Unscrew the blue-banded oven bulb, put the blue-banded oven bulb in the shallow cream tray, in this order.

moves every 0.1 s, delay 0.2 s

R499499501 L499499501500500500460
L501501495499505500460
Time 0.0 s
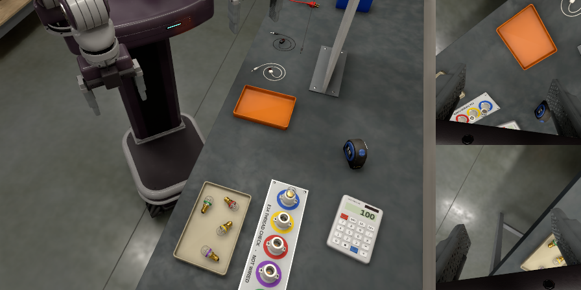C555 R443636374500600501591500542094e414534419 L518615417499600500590501543094e491523470

L504504486499514499460
L509510474499525498485
L513515462498536498500
R500500500 L515520453497545497500
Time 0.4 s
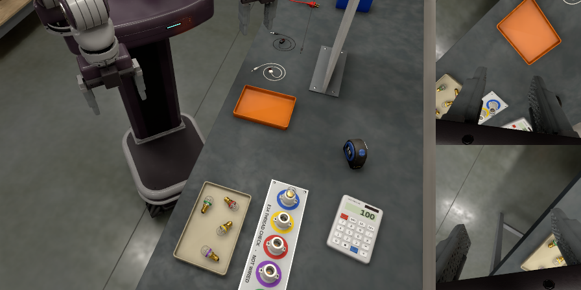C555 R443635375500600501591500542094e414534419 L520617410500600499597500523043e493525465

L516524448496551496500
L517528446496554495500
L517530446496555493500
L517531448496554492500
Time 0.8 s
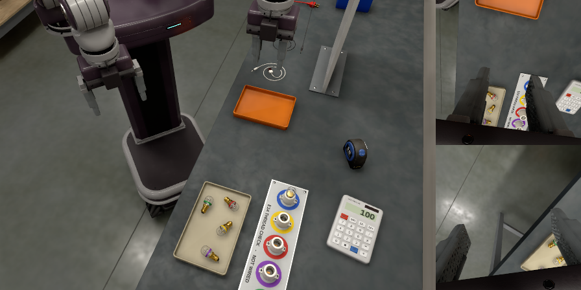C555 R443636374500600501591500542094e414534419 L528628388502600494587495450043e502534445

L516532450497553492500
L516535451498554491500
L516538452498554490500
L515541455499553490500
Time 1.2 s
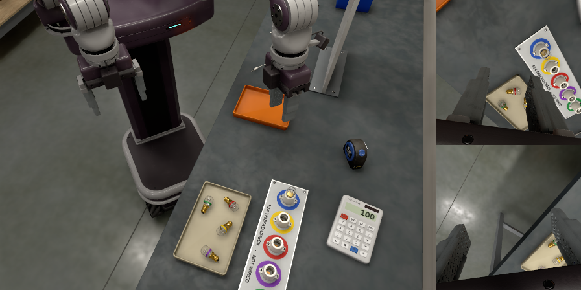C555 R443636374500600501591500542094e414534419 L535643365505599488521488403043e508551427

L513545458500554491500
L511544467501549492500
L509539476501541493500
L505531485500531494500
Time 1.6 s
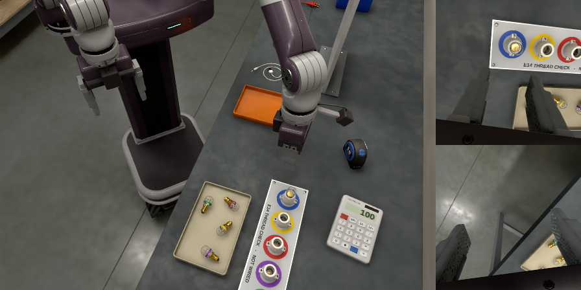C555 R443636374500600501591500542094e414534419 L541663347506599485444491418043e513575414

L503522492500521496500
L501513497500513497500
hold
L500500500
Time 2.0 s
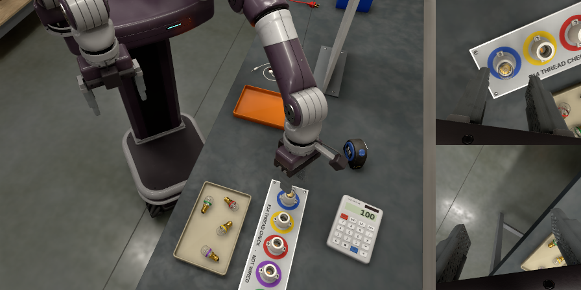C555 R443636374500600501591500542094e414534419 L542673343506599485419496442043e514588411

hold
L500499501
L500502502
L500508502500500500497
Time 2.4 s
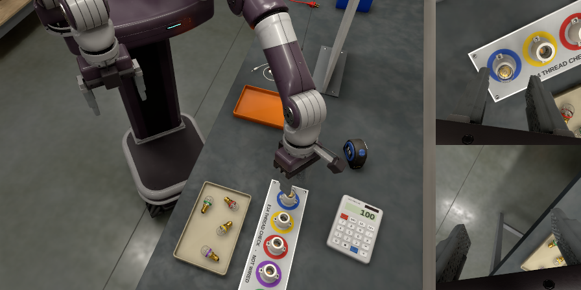C555 R443636374500600501591500542094e414534419 L542674342507599484418497443043e514589411

L499513502
L499515501501499501497
L500515501
L500512501500500500497
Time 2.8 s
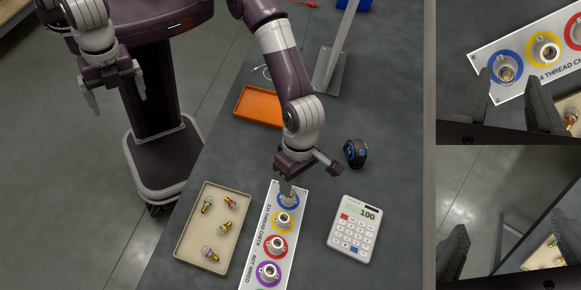C555 R443636374500600501591500542094e414534419 L542679343506599485418497442037e515593410

L499508501
L499504501500500500497
hold
L500500501500500500497
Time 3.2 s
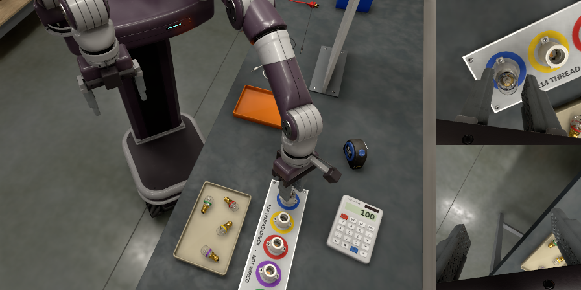C555 R443636374500600501591500542094e414534419 L542683343506599486418497442031e515598410

L500499501
L500499502499500500497
hold
L499499501500500500497
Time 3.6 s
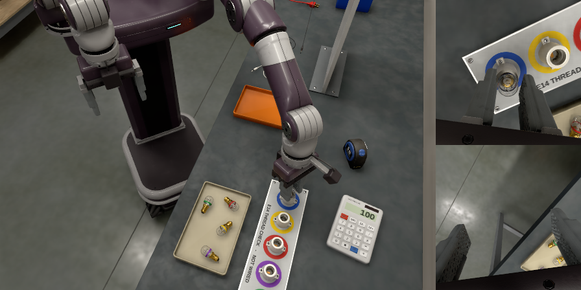C555 R443636374500600501591500542094e414534419 L543683343506599485418496442025e515598410

L499498501
L499498501500500500497
hold
L499499501500500500497
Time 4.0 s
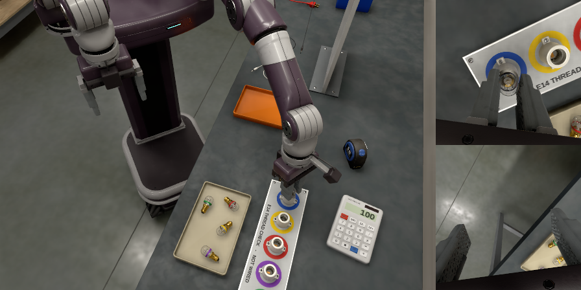C555 R443636374500600501591500542094e414534419 L543683343506599486419496442021e515598410

hold
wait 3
L499498502
L498498502
hold
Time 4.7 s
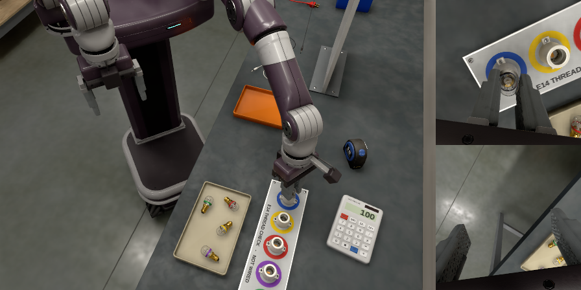C555 R443636374500600501591500542094e414534419 L543683343506599486419496442021e515597410

hold
L498498502499482503500
L498498502498463506500
L499498501497456507500
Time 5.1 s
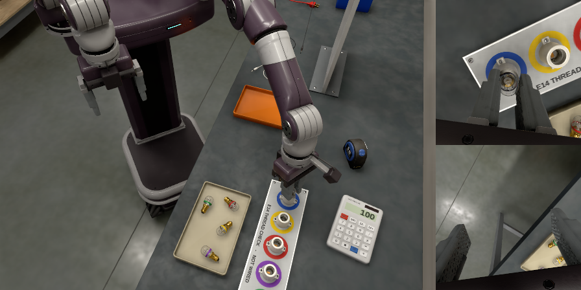C555 R444636374500600501591500542094e414534419 L543683343506599486421496439021e515597410

L499498501496456507500
L499498501497457506500
L499498501497457507507
L500498501497456507500
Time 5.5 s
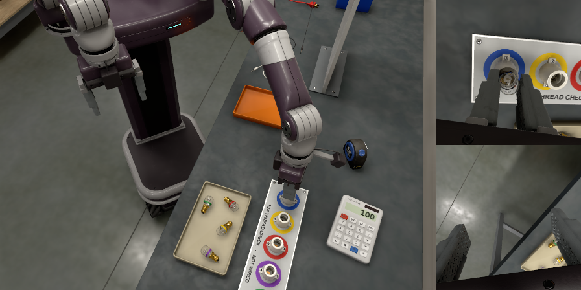C555 R443636374500600501591500542094e414534419 L542683343506599485474487404022e515597410

L500498502497459506500
L500498502498475504500
L500498502499492501500
hold
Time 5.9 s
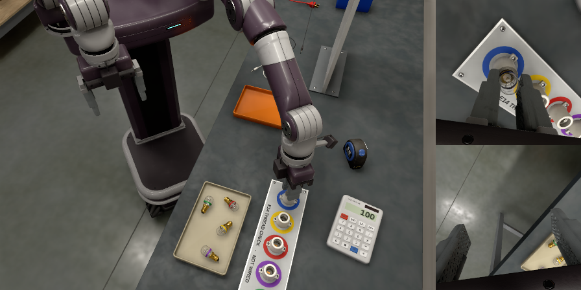C555 R443636374500600501591500542094e414534419 L542683343506599486535485408022e515597410

hold
hold
hold
L500498502498478503500
L500498502497455507500
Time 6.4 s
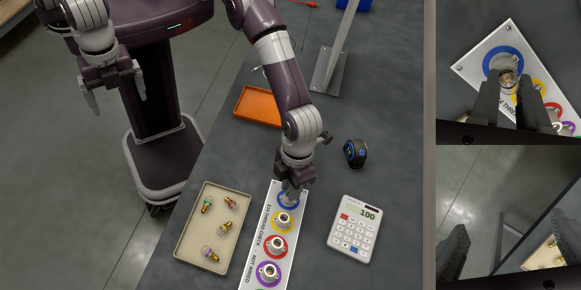C555 R443636374500600501591500542094e414534419 L542683343506599486538485409022e515597410

L499498503497448508500
L499498503497448508500
L499498503497448508500
L499499503497447508500
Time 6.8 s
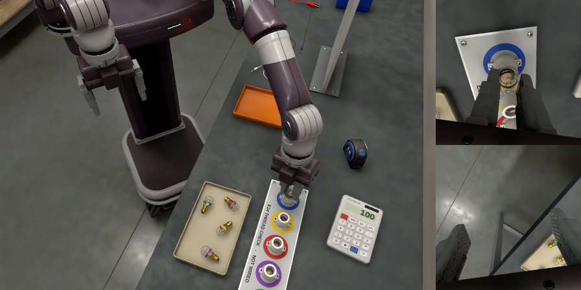C555 R443636374500600501591500542094e414534419 L542683343506599485590488459022e515597410

L499499503497447508507
L498499503497447508500
L498499503497448508500
L498500503496448509500
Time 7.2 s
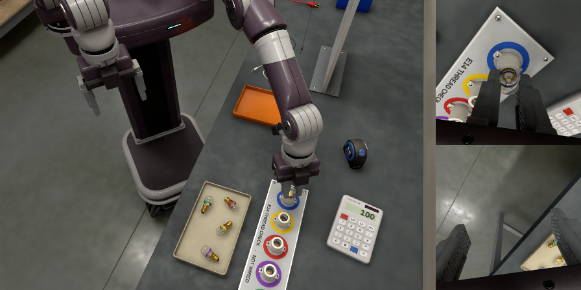C555 R443636374500600501591500542094e414534419 L543683343507599485592500538021e515597410

L498500503496448509500
L498499503497447509500
L498499502497447509500
L498499502496448508500
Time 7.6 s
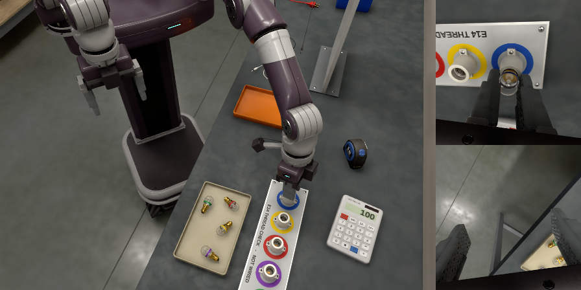C555 R443636374500600501591500542094e414534419 L543683343506599486536511593022e515597410

L498499502496448508500
L498499502496448508500
L498499502496448508500
L498499502496448508500
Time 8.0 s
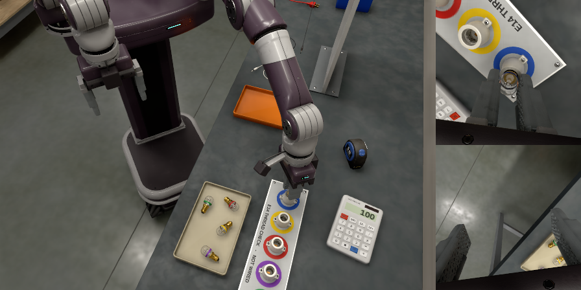C555 R443636374500600501591500542094e414534419 L543682343506599486457515589022e515597410

L498499502496448508500
L498499502496447508500
L498499502497447508500
L498500502497452508500
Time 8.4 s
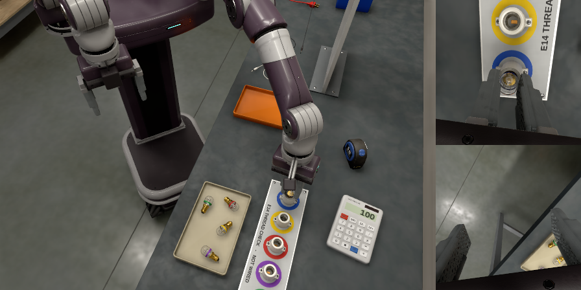C555 R443636374500600501591500542094e414534419 L543682343506599485405510529022e515596410

L498500502498470505500
L498500502500489502500
L498500502500498500507
L498500502500501500500
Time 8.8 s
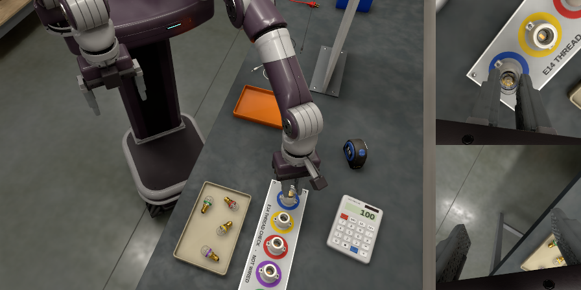C555 R443636374500600501591500542094e414534419 L543682343506599486402503482021e515597410

hold
hold
hold
L498500502500500500510
hold
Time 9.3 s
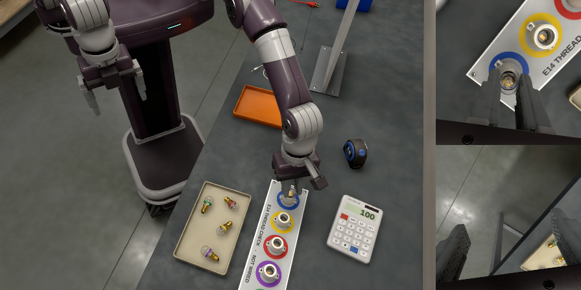C555 R443636374500600501591500542094e414534419 L543682343506599485402503482021e515596410

hold
hold
L500499501501514498500
L500499501503537495500
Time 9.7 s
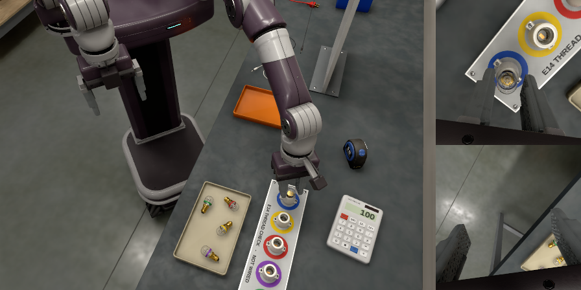C555 R443636374500600501591500542094e414534419 L542682343506599485402503482031e515596410

L499499502504553492500
L499499502503558491500
L499499501503558491500
L500499501504558491500
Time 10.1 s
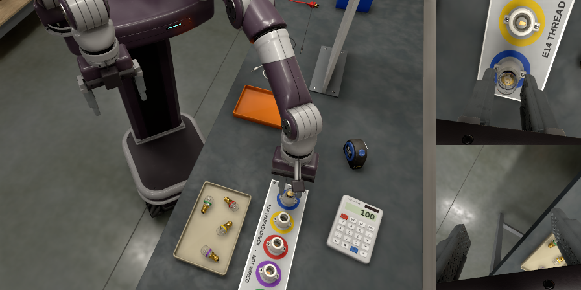C555 R443636374500600501591500542094e414534419 L542683343506599485414513550031e515596410

L500498501504558492500
L500499501504558492500
L499499501504557491500
L499499501504558491500
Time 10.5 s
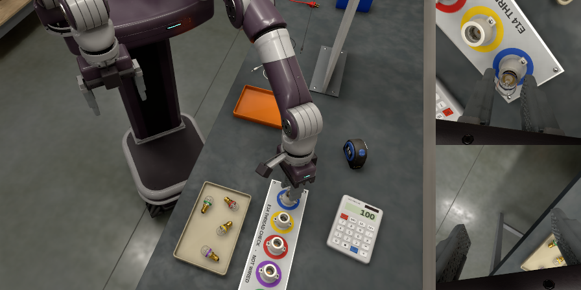C555 R443636374500600501591500542094e414534419 L542683343505599485487515598031e515597410

L499499501504558491500
L500499502504558491500
L500499502504557492500
L499499501504557492500
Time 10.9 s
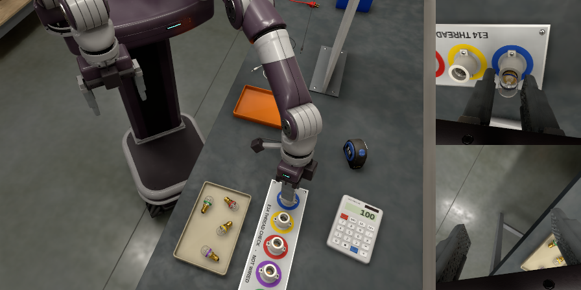C555 R443636374500600501591500542094e414534419 L542683343506599486570506571031e515597410

L499499501503557491500
L499499501503558491500
L500498501504558491500
L500498502504558491500
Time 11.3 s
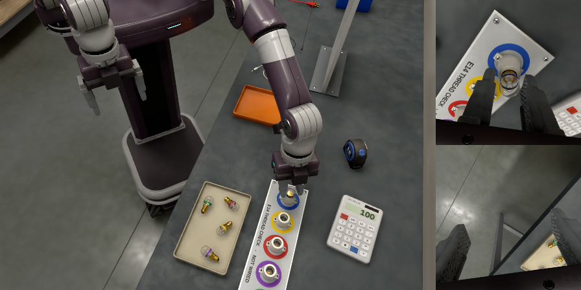C555 R443636374500600501591500542094e414534419 L542683343506599485599493492031e515597410

L499499502504558491500
L499499501504558491500
L500499500504558491500
L500499501503558491500
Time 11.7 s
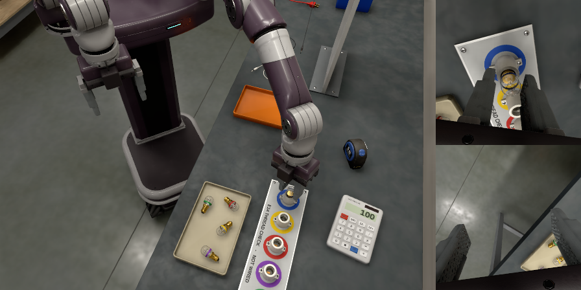C555 R443636374500600501591500542094e414534419 L542682343506599486555485418031e515597410

L499499502503558491500
L499499501504557491500
L500498501504558491500
L500499501504558491500
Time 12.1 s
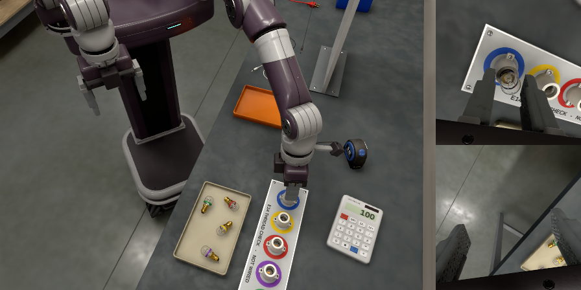C555 R443636374500600501591500542094e414534419 L542683343506599486469488406031e515597410

L499499501503544494497
L499499501501521497500
L500499501500505499497
hold
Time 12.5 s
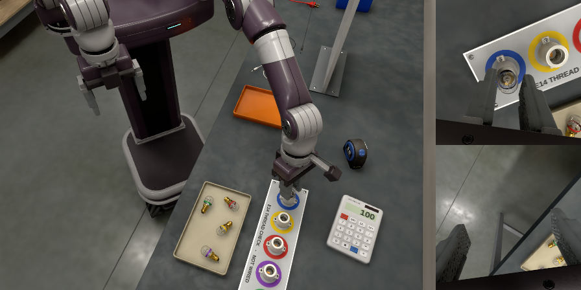C555 R443636374500600501591500542094e414534419 L542683343506599486418497442028e515597410

L499499501500499500497
L499499502
L499499502500500500497
L499499501
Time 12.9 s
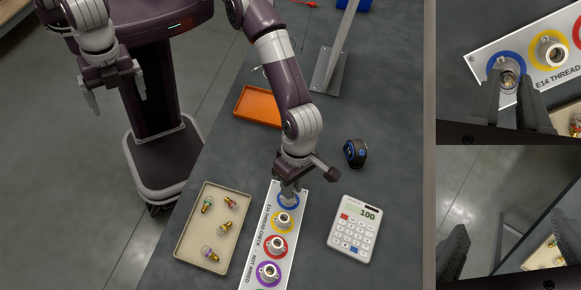C555 R443636374500600501591500542094e414534419 L542683343506599486418497442022e515597410

L499499501499500500497
hold
hold
hold
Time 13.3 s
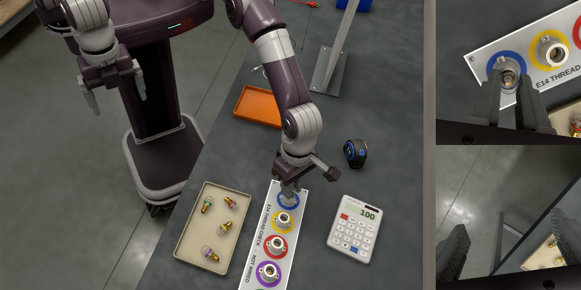C555 R443636374500600501591500542094e414534419 L542683343506599485418497443021e515597410

L499499501499477504500
L499499501497454507500
L499498501496447508500
L499498501496447508500
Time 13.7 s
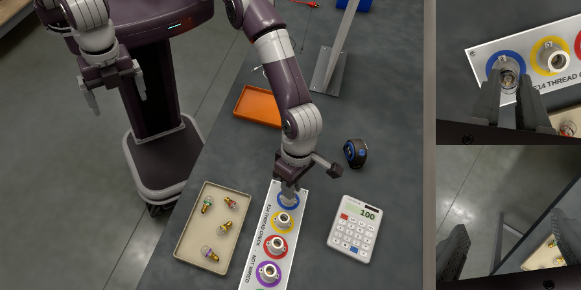C555 R443636374500600501591500542094e414534419 L542683343506599486443492418022e514597410

L499498501496447509500
L499499502496447509500
L500499502496446508500
L500499502496446508500
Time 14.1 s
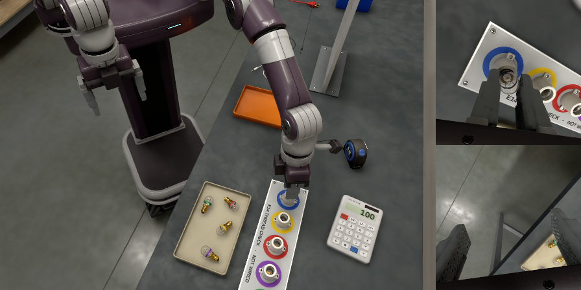C555 R443636374500600501591500542094e414534419 L542682343506599486521485403022e515597410

L499499503496447508500
L499499503497447508500
L499499503497446509500
L499499504497446509500
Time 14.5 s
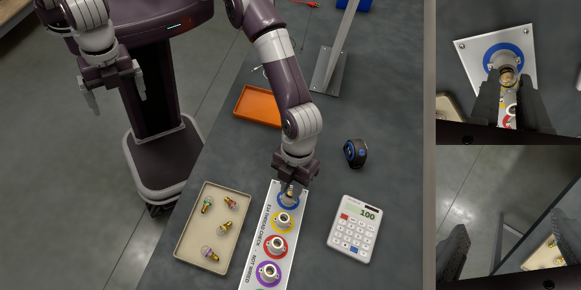C555 R443636374500600501591500542094e414534419 L542682343506599485587487452022e514597410

L499500504497446508500
L498500504497446508500
L498500503497447509500
L498500503497447509500
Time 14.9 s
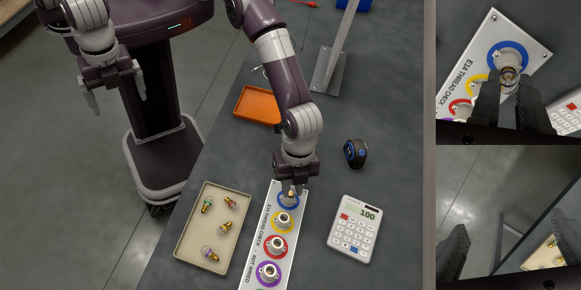C555 R443636374500600501591500542094e414534419 L543682343507599485595498532021e514596410

L498500503497446509500
L498500503496446509500
L498500503496446509500
L498499502496447509500
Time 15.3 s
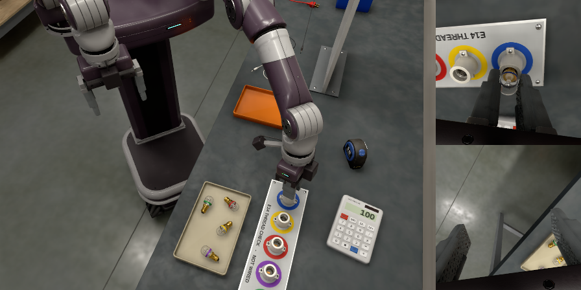C555 R443636374500600501591500542094e414534419 L543682343507599485540511591022e514597410

L498499502496446509500
L498499502496447508500
L498499502496446508500
L498499502496446509500
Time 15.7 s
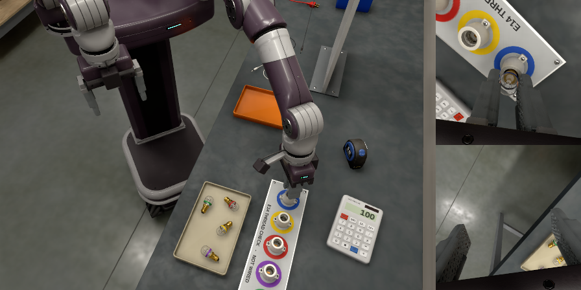C555 R443636374500600501591500542094e414534419 L543682343506599486460516590022e515597410

L498499503496446509500
L498499503497447508500
L498500503497446508500
L498500503497450508500
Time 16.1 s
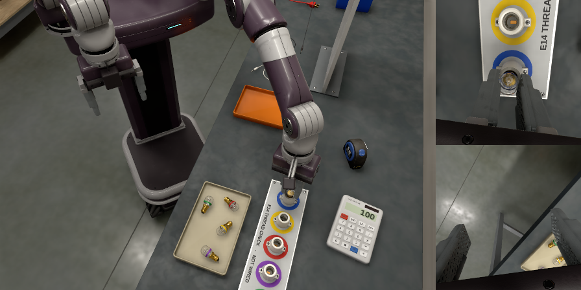C555 R443636374500600501591500542094e414534419 L543682343506599485405510530022e515596410

L498500502498470505500
L498500502500490502500
hold
hold
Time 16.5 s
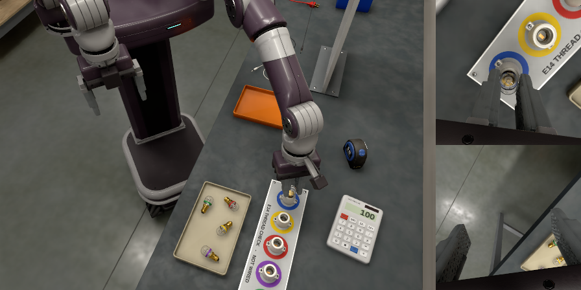C555 R443636374500600501591500542094e414534419 L543681343506599485402503482021e515597410

L498500502500501500510
hold
hold
hold
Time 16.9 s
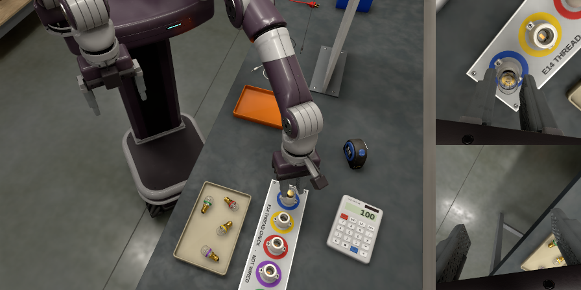C555 R443636374500600501591500542094e414534419 L542682343506599485402503482031e514596410

L500499501500504500500
L500499501502525496500
L499499502503547493500
L499500502504556492500
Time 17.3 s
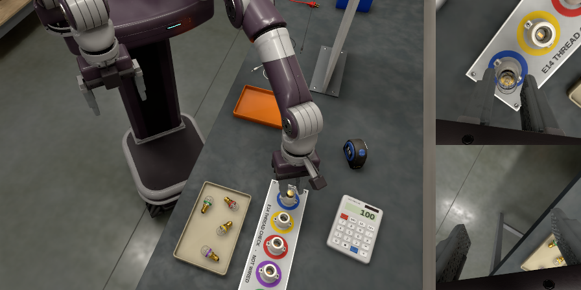C555 R443636374500600501591500542094e414534419 L542682343506599486400506499031e515597410

L500499501504557491500
L499499501503558491500
L499500501504558492500
L500499501504559491500
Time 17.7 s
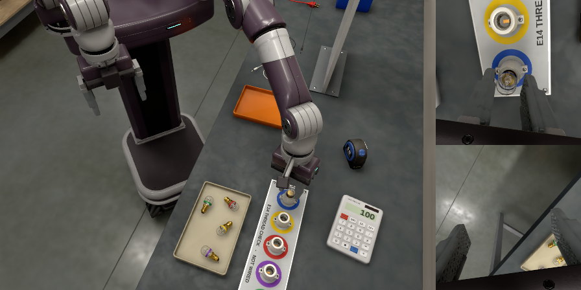C555 R443636374500600501591500542094e414534419 L542682343506599485436515575031e514596410

L500499501504558491500
L499499502504558491500
L499500502504558492500
L499500501504558492500
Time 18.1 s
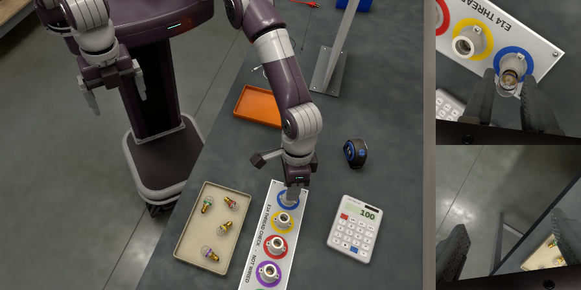C555 R443636374500600501591500542094e414534419 L542682343506599486521513597031e514597410

L500499501504557491500
L500499501504558491500
L499499501504558492500
L499500501504558491500
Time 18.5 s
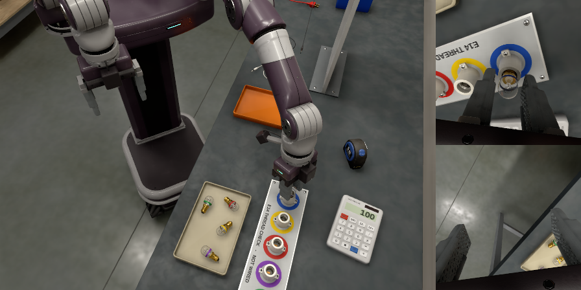C555 R443636374500600501591500542094e414534419 L542682343506599486589501545031e514598410

L500499501503558491500
L500499502504558491500
L499499502504558491500
L499500501504557492500
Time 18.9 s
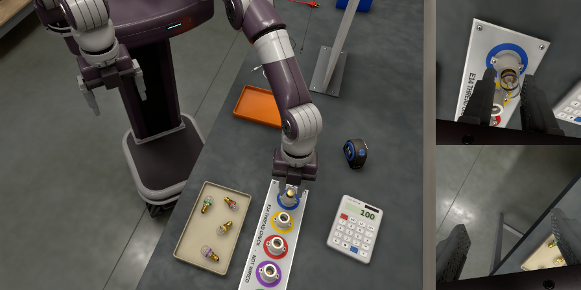C555 R443636374500600501591500542094e414534419 L542683343506599486590489459031e515598410

L500499501504559491500
L500499501503558491500
L499499501503557491500
L499500501504557491500
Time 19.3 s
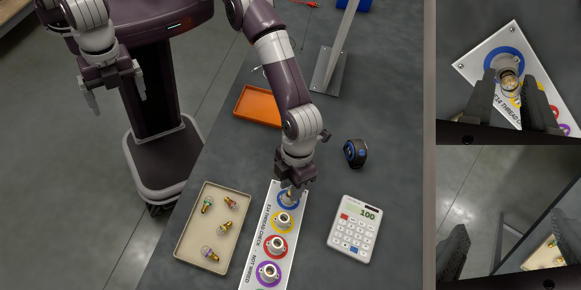C555 R443636374500600501591500542094e414534419 L542683343506599486522485404031e515598410

L499499501504558491500
L500499501504558492500
L500499501503553492497
L500500501502534495500
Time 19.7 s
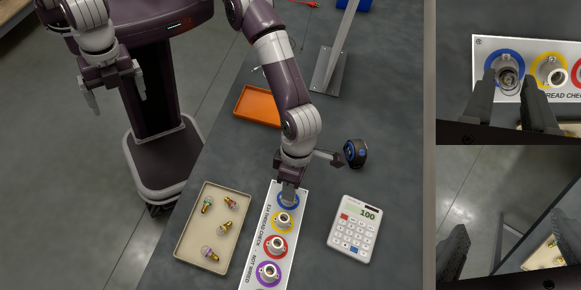C555 R443636374500600501591500542094e414534419 L542683343506599486439492421031e515598410

L499499501500511498497
hold
L499498501500500500497
hold
